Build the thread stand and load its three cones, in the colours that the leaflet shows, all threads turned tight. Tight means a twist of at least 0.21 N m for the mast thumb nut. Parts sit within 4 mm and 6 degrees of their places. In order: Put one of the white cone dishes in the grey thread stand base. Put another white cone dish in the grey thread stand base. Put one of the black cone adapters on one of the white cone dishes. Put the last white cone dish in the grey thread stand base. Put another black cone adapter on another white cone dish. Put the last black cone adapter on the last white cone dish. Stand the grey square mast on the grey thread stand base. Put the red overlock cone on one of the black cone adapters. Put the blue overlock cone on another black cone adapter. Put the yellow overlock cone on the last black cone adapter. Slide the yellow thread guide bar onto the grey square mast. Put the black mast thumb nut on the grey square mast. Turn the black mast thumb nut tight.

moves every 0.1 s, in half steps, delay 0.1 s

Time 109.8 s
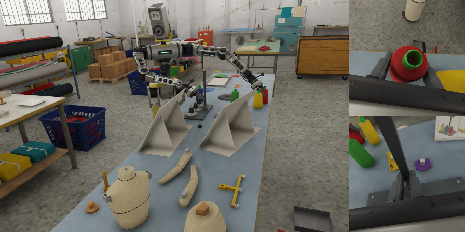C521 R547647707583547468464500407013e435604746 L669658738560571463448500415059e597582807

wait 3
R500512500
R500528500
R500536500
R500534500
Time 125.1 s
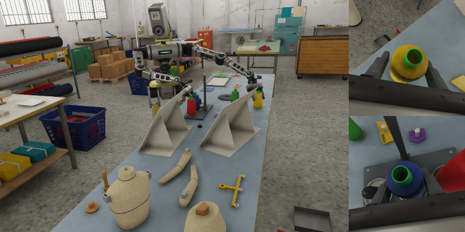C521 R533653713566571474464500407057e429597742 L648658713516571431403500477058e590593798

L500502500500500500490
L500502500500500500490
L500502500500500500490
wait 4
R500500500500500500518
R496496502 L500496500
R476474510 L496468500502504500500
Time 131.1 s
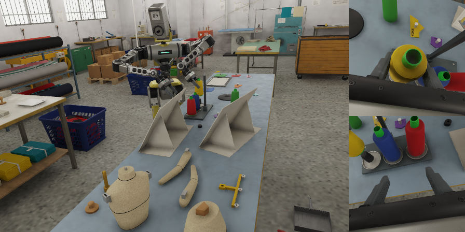C521 R492638713566571474464499407075e387584745 L542632736566571474463500407058e562552769

hold
hold
hold
L500510500
L498522500
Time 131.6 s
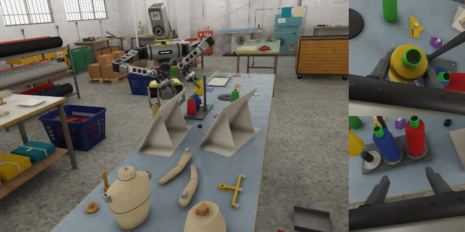C521 R492638713566571474464499407075e387584745 L542632736566571474463500407058e562553769

L498536500
L498544500
L500552500
L500556500
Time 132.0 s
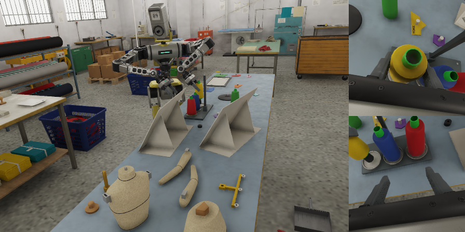C521 R492638713566571474464499407075e387584745 L542641736566571474464500407058e560559767

L500552502
L498544500e500540494
L498532500e504540498
L500520500e504528500
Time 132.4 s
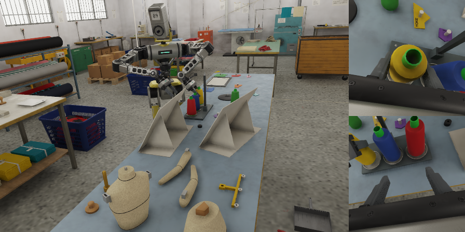C521 R492638713566571474464499407075e387584745 L542652736566571474464500407058e559568765

L500508502e506512502
hold
hold
hold
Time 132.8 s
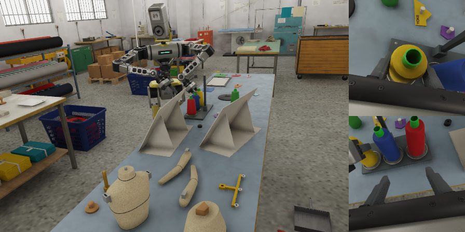C521 R492638713566571474464499407075e387584745 L542653736566571474463500407058e560569765

L500500500500500500518
L498496502
L480478508
L460454517
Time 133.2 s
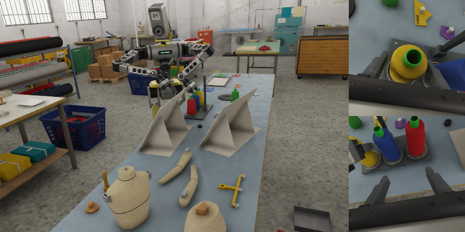C521 R492638713566571474464499407075e387584745 L540651737566571474463500407076e559568765

L446428525
L452406529500498502500
L498396524502496504500
L548396517504494506500
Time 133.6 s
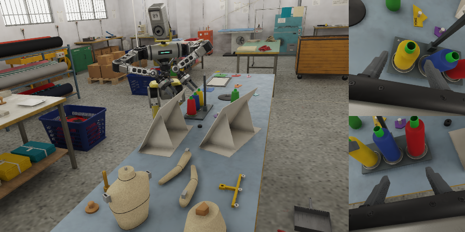C521 R491638713566571474464500407075e387584745 L533632742565572475464500407076e559558767

L578400513504494506500
L586404513502494508500
L592412513502492508500
L600424512504492508470
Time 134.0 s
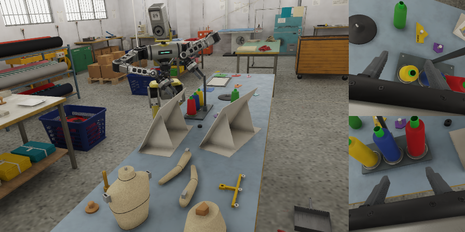C521 R491638713566571474464500407075e387584745 L551612745561576479469499405076e579546786

L610440514504492508500
L618456514504492510500e568514609
L624474516504490510500e558528603
L626488516502490510500e546540593
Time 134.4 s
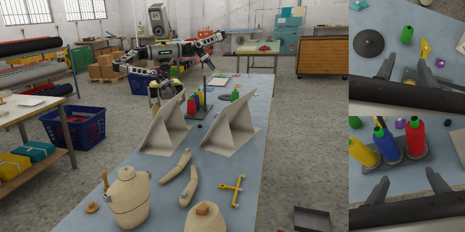C521 R492638713566571474464499407075e387584745 L576601748556582485475500403046e594549809

L626498516502490510500
L628502516504490510500
L628502516502492510500
L626504516502492512500
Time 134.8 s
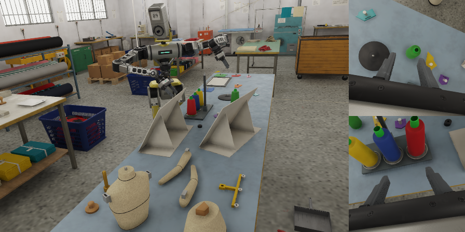C521 R492638713566571474464500407075e387584745 L604601752549587490481500402046e600559825

L626506516502490512500
L628508514502490510500
L626510514502492510500e500500502
L618510514502492510500
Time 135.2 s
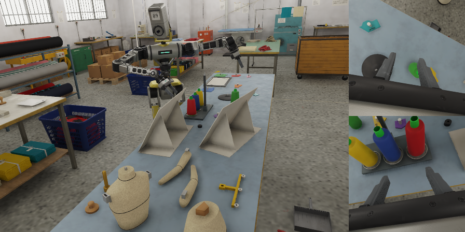C521 R492638713566571474464499407075e387584745 L631603756541591495488500401046e601563829

L596508510500492506500
L568508505500494504500
L534502499
hold
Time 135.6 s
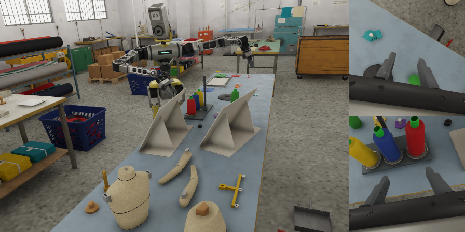C521 R492638713566571474464499407075e387584745 L647605758537593497492500400046e601562826

hold
L500498498
B500500499
B500500493
